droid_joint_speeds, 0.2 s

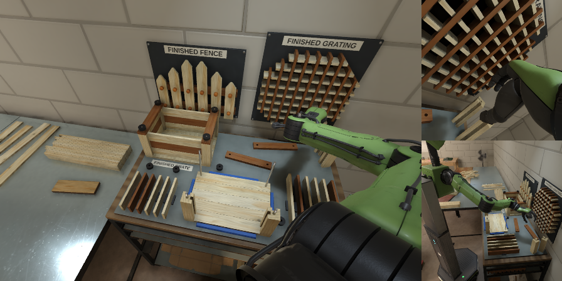R joints -19 72 91 -79 92, 354 -706 1087, -10 -55 -83, 28 -81 51, 54, tips 15 12 125, 24 82 125, 6 81 125, -10 40 66. Torso joints 867. Base. Head -35 47. Camera 115 -46 1622, 56 -39 -73, -58 -82 0

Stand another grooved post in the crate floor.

[-0.47, 0.19, -0.27, 0.41, 1.00, 0.43, 0.000, 0.000, 0.000, 0.000, 0.000, 0.000, 0.000, 0.000, 0.000, 0.000, 0.000, 0.000, 0.000, 0.000, 0.000, 0.00, 0.00, 0.00]
